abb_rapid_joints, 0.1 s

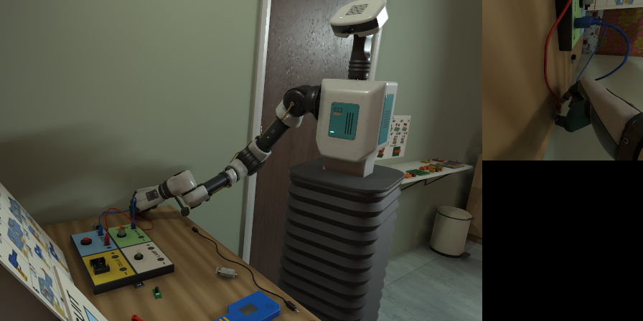R joints -8 39 84 -21 -49 21, 378 -616 12, -13 -74 -66, 98 -18 0, 14, tips 15 26 124, 15 67 125, 7 43 74, -10 40 66, -22 39 59. Torso joints 350. Base. Camera 1079 367 501, -78 -58 -22, -61 79 7
MoveAbsJ [-8.2,38.9,83.8,-21.5,-49.5,20.6], vmax, fine, tool0;
g_MoveTo 13.8;
Set_thumb [14.6,26.4,123.9];
Set_index [15.1,67.0,125.4];
Set_middle [6.7,43.5,73.8];
Set_ring [-9.9,40.1,66.2];
Set_little [-21.7,39.1,59.4];
Set_torso [350.1];
Set_base [0.0,0.0,0.0];

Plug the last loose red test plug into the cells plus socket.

MoveAbsJ [-8.3,39.1,84.0,-21.1,-49.6,20.6], vmax, fine, tool0;
g_MoveTo 10.4;
Set_thumb [15.7,29.4,123.9];
Set_index [16.1,63.0,124.4];
Set_middle [6.6,43.5,74.0];
Set_ring [-9.9,40.4,65.9];
Set_little [-21.5,39.1,59.6];
Set_base [-0.1,0.1,0.0];
